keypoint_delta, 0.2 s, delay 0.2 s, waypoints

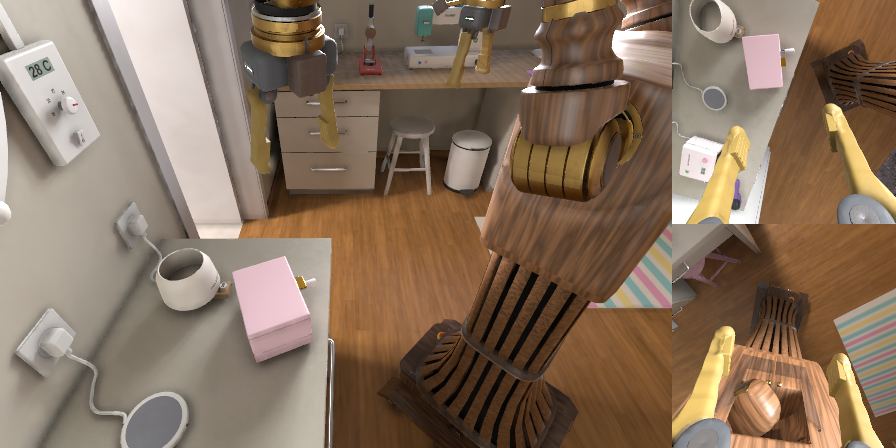R 267 232 732, 0 100 0, 72 0 69, 100. L -53 202 381, -5 99 11, 83 -2 55, 81. Camera 654, -1 65 76, 100 2 0

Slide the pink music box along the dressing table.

R500500501 L464477413493496512483492548
